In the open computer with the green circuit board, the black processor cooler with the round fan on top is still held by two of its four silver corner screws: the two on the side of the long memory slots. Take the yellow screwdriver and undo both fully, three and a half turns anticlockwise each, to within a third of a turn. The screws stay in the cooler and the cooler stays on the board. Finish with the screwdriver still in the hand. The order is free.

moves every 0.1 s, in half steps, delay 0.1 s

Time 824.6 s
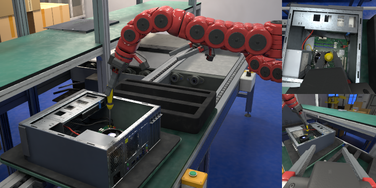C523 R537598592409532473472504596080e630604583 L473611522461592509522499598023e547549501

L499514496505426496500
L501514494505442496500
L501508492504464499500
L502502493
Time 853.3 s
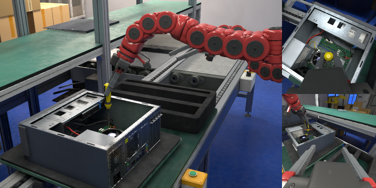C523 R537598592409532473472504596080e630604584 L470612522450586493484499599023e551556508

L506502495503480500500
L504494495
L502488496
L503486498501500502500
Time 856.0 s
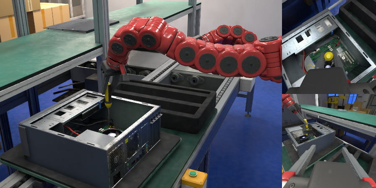C523 R536599592409532473472504596080e630604584 L471610523474585545589502546023e536561476

L503496500
L502500499
L502504499
L502508499
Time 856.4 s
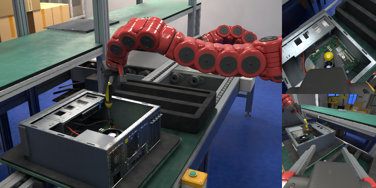C523 R536599592409532473472504596080e630604584 L472611523475585546590503544023e536561476

L502510499
L502512499
L500514497500498500500
L497514500499486498500
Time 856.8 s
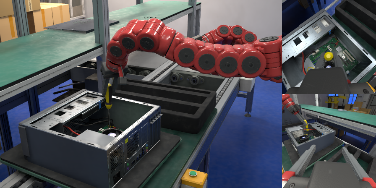C523 R537598592409532473472504596080e630604584 L472612523475585546590503544023e536561476

L493514500499472496500
L490514503497450492500
L487514502497434492500
L488516504495422494500
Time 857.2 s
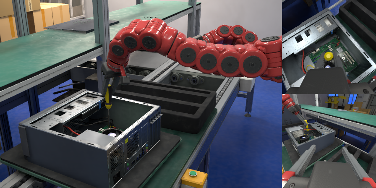C523 R537598592409532473472504596080e630604584 L471612523470586542582501558023e538562480

L490516500496416495500
L494514499498414497500
L498514497499414498500
L501514494500414500500
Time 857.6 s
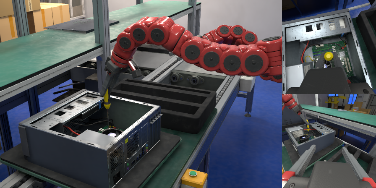C523 R537598592409532473472504596080e630604584 L469612523457587523549500587023e544563492

L505514494501414502500
L509514491504416505500
L513514491505418506500
L515514489506428505500
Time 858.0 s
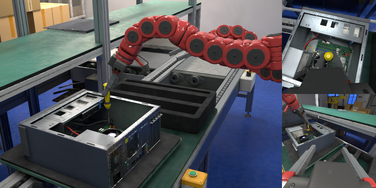C523 R537598592409532473472504596080e630604584 L469612523449586502505500600023e550560504

L514514492505442504500
L511508495504464502500
L506502495
L505494496503494500500
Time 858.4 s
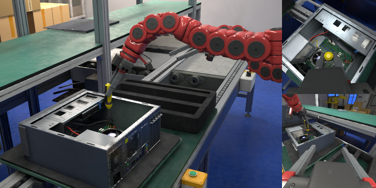C523 R537599592409532473472504596080e630604584 L471612522447584488475498597023e553558510

L505488496
L505486496
hold
hold
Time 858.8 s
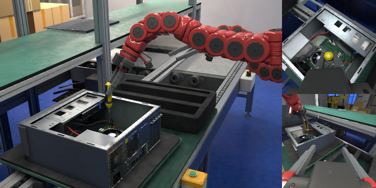C523 R536599592409532473472504596080e630604584 L471611522447584488474497596023e553558510

hold
hold
hold
hold
L500492500500516503500
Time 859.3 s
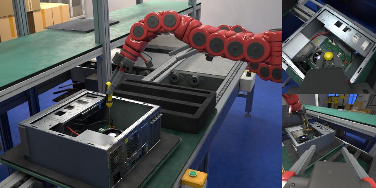C523 R536599592409532473472504596080e630604584 L471610521447584488473497596023e553558510

L497484500499536506500
L493476498498562507500
L491468494498580507500
L491468487495590504500
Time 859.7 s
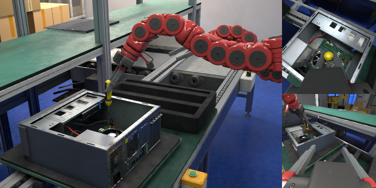C523 R537599592409532472472504596080e630604584 L470608522444583501499498600023e552566501

L493468483495590504500
L495472484497576502500
L502478486498556501500
L512488486498534497500
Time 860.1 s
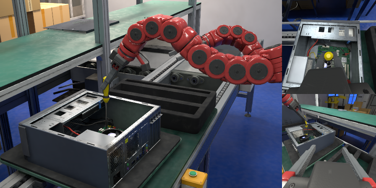C523 R536599592409532473472504596080e630604584 L469604519448582523541501591023e547568486

L519494486495516494500
L521496487495506489500
L519500486490500483500
L515498489489500478500
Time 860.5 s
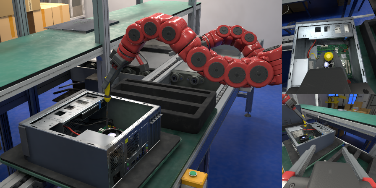C523 R536599592409532473472504596080e630604584 L471603518452584525548501588023e545567483

L511498492487500479500
L508496494491500484500
L505496496
L498496501495498494500
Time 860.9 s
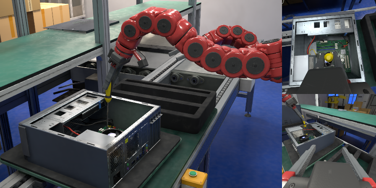C523 R536599592409532473472504596080e630604584 L472603517460589522548501588023e544560486

L491498509
L492504516498500497500
L499510523499504498500
L505518524
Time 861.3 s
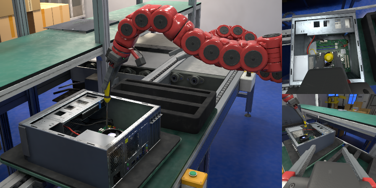C523 R536599592409532473472504596080e630604584 L471605519462590520548501588023e543557489

L507520520
L509522513501502502500
L508520507
L507512502
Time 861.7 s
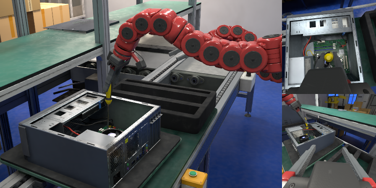C523 R537599592409532473472504596080e630604584 L472608522462590521550501587023e543560491

hold
L503500498
hold
hold
L494502499496512495500
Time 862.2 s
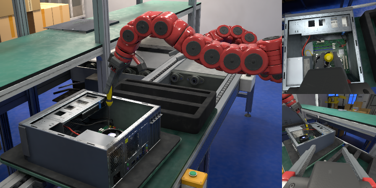C523 R536599592409532473472504596080e630604584 L472609522462590521550501587023e544561490

L490506500493524490500
L493506500491546491500
L502500499493566498500
L509498496497572502500
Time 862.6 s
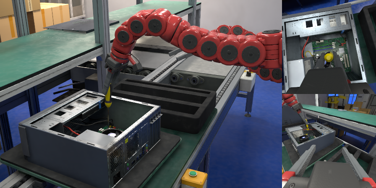C523 R536599592409532473472504596080e630604584 L471611523469592523562501578023e539552490

L511496495501564504500
L511496495501544504500
hold
L503498498501510502500
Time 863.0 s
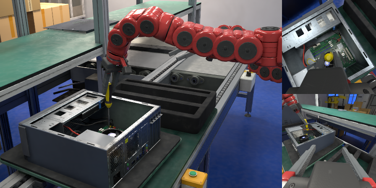C523 R537599592409532473472504596080e630604584 L472611522476592532584503554023e536552484

L502496499
L502498499
L503504498
L502508499
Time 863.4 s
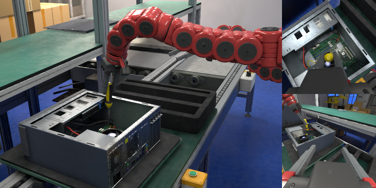C523 R536599592409532473472504596080e630604584 L472611522476591533586504552023e536552484

L502510499
L502510499
L503514498
L500514497499490498500
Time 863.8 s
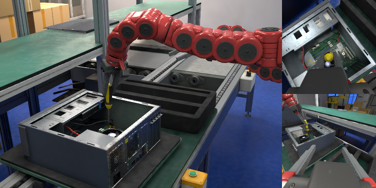C523 R537599592409532473472504596080e630604584 L472612522476591533586504552023e536553484

L497514500499476496500
L496514501498454494500
L493514500500436493500
L494514499500422493500
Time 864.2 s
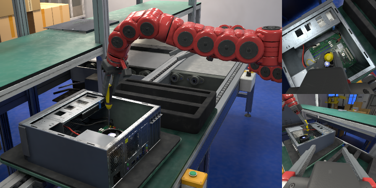C523 R537598592409532473472504596080e630604584 L471612523473592529577502563023e537552487

L496514498501414494500
L499514498500412497500
L500514497502410499500
L504516495503412500500
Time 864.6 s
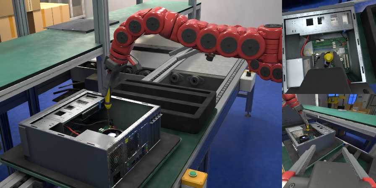C523 R537598592409532473472504596080e630604584 L470612522465592516542501591023e542551497

L508514494504412499500
L510514493506422501500
L510514493506434501500
L509510491506456501500
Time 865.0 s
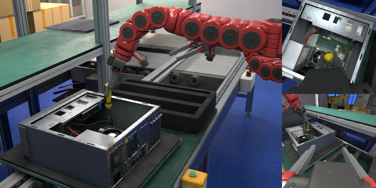C523 R537599592409532473472504596080e630604584 L471612522460592499497499600023e545548504

L505504494504474502500
L506496495
L505490496501496502500
L503486498
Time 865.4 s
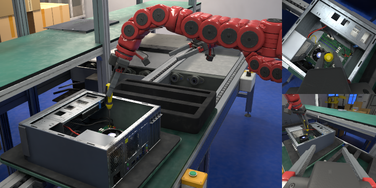C523 R536599592409532473472504596080e630604584 L472612522459591495482498598023e546549505

hold
hold
hold
L503496498
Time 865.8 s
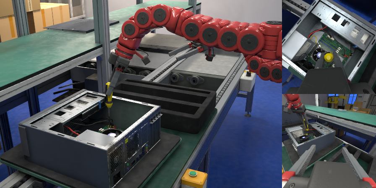C523 R537599592409532473472504596080e630604584 L472611522459591495482498598023e546549506

hold
L502498499500506500500
L498496501499526498500
L492496503498554497500
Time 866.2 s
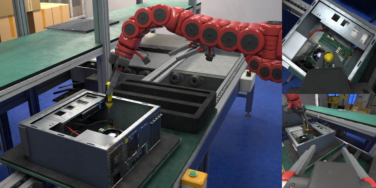C523 R537599592409532473472504596080e630604584 L471611522459591496485498599023e546550505

L491496504496592495500
L492498503495620496500
L500500500497638500500
L506500498501638504500
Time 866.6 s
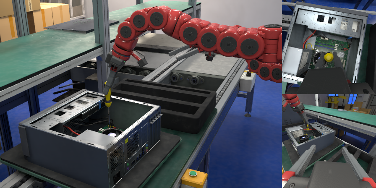C523 R536599592409532473472504596080e630604584 L470611523464592515540501591023e541552495

L512498496502620506500
L514496495502592506500
L512496496502556506500
L508496497
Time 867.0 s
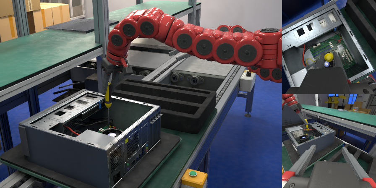C523 R536599592409532473472504596080e630604584 L471611523476591533583502555023e535552483

hold
L502498499
L502502499
L502506499
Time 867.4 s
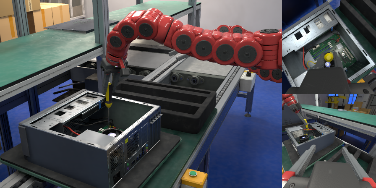C523 R536599592409532473472504596080e630604584 L472611523476591534585503552023e535553482

L502508499
L502510499
L502512499
L502514499499496498500
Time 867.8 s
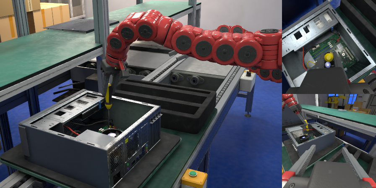C523 R537598592409532473472504596080e630604584 L472612523476591534585503552023e535554482

L499514498500484497500
L496514501499468496500
L493514500500446493500
L493514500500428493500
